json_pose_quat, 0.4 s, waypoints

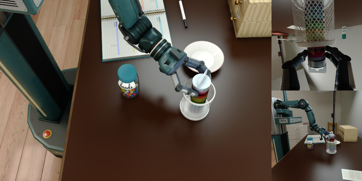R 615 -170 127, 84 -44 -33, 47 88 2, 39, tips 0 -28 122, 10 26 123, -10 25 123. Camera 569 -546 724, -17 48 -86, 97 23 -6
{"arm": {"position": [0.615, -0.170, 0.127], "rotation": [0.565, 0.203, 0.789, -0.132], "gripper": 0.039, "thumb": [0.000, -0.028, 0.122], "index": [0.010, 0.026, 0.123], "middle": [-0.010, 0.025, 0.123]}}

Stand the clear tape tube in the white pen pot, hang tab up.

{"arm": {"position": [0.614, -0.169, 0.126], "gripper": 0.025, "thumb": [0.000, -0.029, 0.122], "index": [0.010, 0.025, 0.123], "middle": [-0.010, 0.024, 0.123]}}
